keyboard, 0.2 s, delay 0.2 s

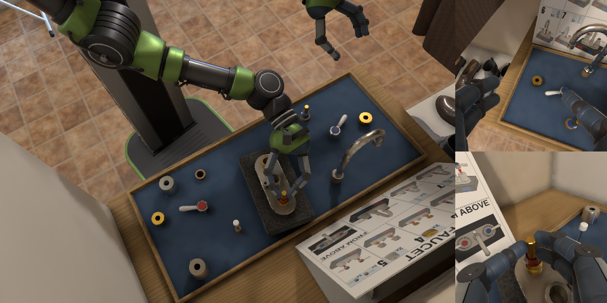R 36 790 269, -16 37 -91, -99 -2 17, 7, tips 0 -12 145, 12 12 146, -12 11 146. L 205 703 604, 53 64 -56, -73 0 -69, 74, tips 0 46 146, 12 -45 147, -12 -45 147. Base. Camera 914, -10 90 43, 99 12 0

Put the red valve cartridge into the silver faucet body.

R> x7
